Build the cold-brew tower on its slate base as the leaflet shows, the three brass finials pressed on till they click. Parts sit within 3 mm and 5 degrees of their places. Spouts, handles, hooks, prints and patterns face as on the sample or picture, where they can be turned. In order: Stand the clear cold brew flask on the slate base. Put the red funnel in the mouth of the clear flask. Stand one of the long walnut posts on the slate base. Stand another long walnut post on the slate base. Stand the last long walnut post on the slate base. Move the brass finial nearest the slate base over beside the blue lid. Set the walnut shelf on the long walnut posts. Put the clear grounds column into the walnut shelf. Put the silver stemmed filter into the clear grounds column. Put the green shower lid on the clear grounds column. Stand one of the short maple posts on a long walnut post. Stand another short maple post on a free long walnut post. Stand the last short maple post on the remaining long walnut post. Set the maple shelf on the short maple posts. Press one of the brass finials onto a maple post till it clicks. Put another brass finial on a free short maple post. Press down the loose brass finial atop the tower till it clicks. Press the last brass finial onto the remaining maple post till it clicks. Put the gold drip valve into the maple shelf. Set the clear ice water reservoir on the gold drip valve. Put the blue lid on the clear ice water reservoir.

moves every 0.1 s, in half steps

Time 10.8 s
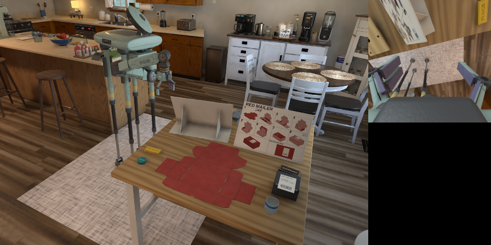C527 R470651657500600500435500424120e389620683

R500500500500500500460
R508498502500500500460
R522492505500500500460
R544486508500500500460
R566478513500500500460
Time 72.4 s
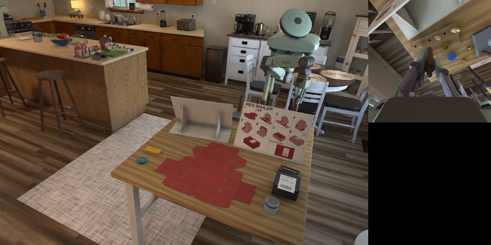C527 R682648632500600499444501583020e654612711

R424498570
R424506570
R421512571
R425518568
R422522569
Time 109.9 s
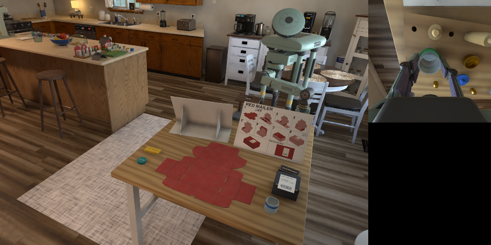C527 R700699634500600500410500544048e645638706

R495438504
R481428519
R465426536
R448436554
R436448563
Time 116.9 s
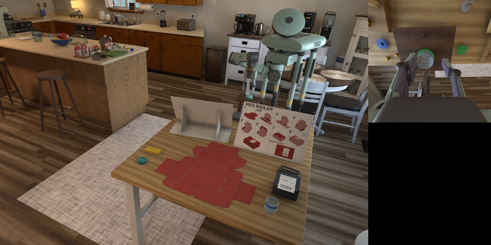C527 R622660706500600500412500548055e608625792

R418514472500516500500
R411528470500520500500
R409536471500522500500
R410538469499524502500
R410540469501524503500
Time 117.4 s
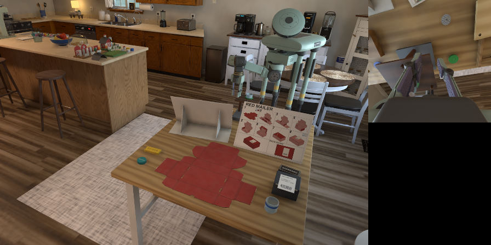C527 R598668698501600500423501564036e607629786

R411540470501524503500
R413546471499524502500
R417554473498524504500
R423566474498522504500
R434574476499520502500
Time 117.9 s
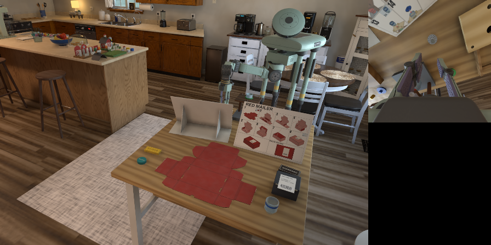C527 R576683691501600500439500579036e605636775

R452580483499516502500
R469580490499512502500
R483564493
R495542497
R500524500
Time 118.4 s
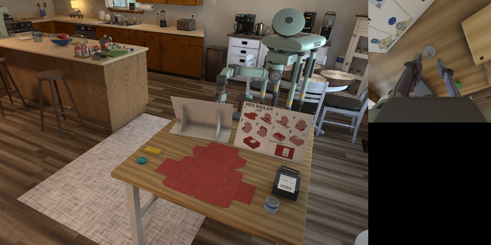C527 R570699689501600500444500583036e604645772

R500512500
hold
hold
hold
R500510500
R501520498
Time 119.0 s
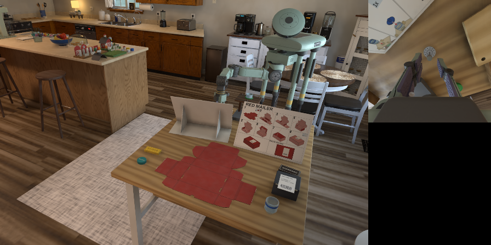C527 R570701689500600500444500583036e604646772

R501526498
R500522500
R500514500
hold
hold
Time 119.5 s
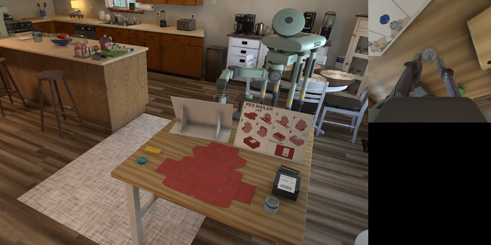C527 R570705689500600500444500583036e604648772

R500500500500500500471
hold
hold
hold
hold
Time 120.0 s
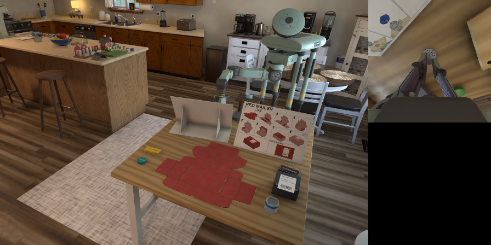C527 R570705689500600500444500583012e604648772

hold
hold
hold
hold
hold
R500486500
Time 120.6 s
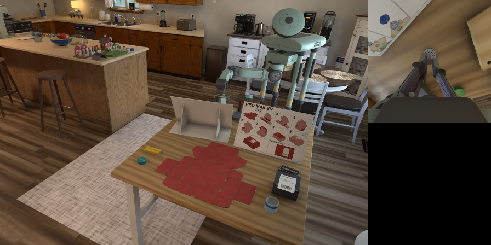C527 R570705689500600500444500583011e604648772

R502468501
R505442503
R509424505
R520408506
R529406509
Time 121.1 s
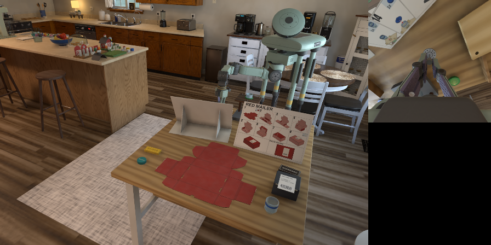C527 R572689689500600500444500583011e605639773

R541406513
R548410517
R558414520
R563422523
R569430524
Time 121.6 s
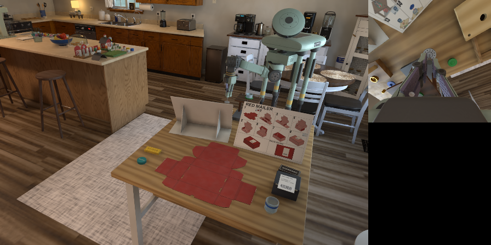C527 R586665694500600500444500583011e607627779

R575434525
R580438525
R582440526
R585442528
R585448528
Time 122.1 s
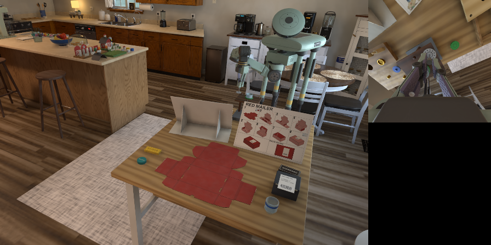C527 R608648701499600500444500583011e611617786

R585462528
R582480528e514476524
R567512523
R549538515
R524546506
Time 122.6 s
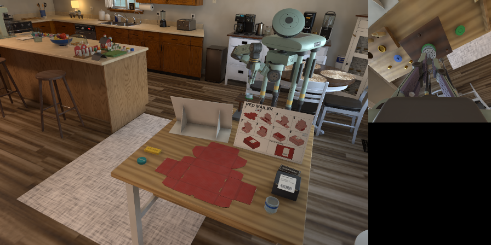C527 R627646707500600500444500583011e613614792

R508542502
R502528501
R502514501
R500504500
hold
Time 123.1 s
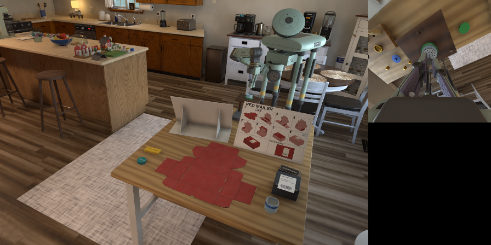C527 R628653708500600500444500583011e612617793

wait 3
R500502500
R502506501
R502510501
R500510500
R500510500
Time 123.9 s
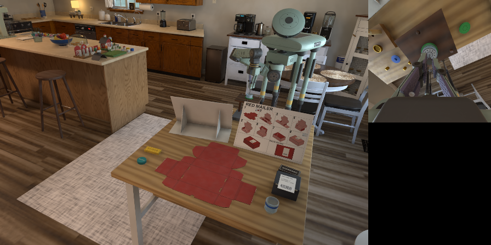C527 R628655708500600500444500583011e611618793

R500510500
R500510500
R500510500
R500508500
R500508500
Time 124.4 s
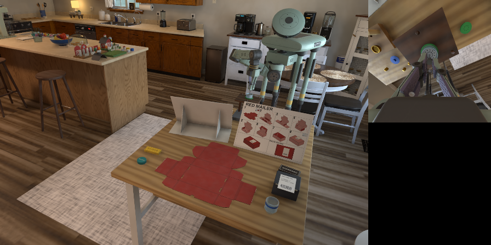C527 R628657708500600500444500583011e611619793

R500510500
R500510500
R500510500
R500510500
R500510500
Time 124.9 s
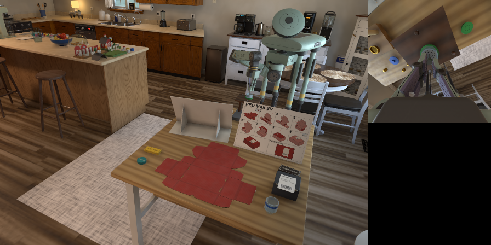C527 R628660708500600500444500583011e610620794

R500510500
R500510500
R500510500
R500510500
R500510500
